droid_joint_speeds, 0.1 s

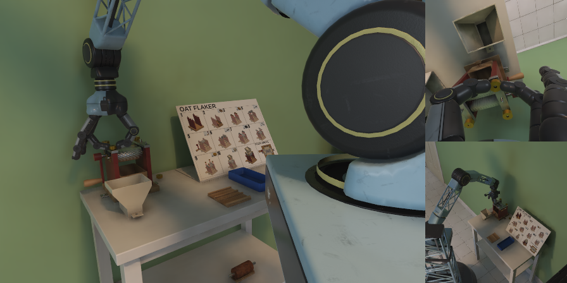R joints 45 39 3 91 -2 49 -58, 597 -490 963, 0 0 -100, 95 30 0, 16, tips 0 -22 157, 30 97 176, 0 17 160, -30 94 176. Torso joints 506. Base. Camera 216 295 1155, 9 -97 -22, -100 -9 -4

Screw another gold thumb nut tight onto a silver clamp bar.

[-0.21, 0.00, -0.31, 0.00, 0.26, 0.00, 1.08, 0.99, 0.000, 0.000, 0.000, 0.000, 0.000, 0.000, 0.000, 0.000, 0.000, 0.000, 0.000, 0.000, 0.000, 0.000, 0.000, 0.00]
